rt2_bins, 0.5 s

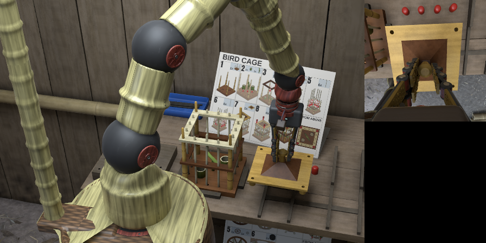R 468 -315 180, 2 1 -100, -7 -100 -1, 26. Base. Camera -889 -359 1261, 79 20 -58, 22 -97 -4

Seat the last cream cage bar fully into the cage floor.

0 127 125 56 126 127 128 255 128 128 128
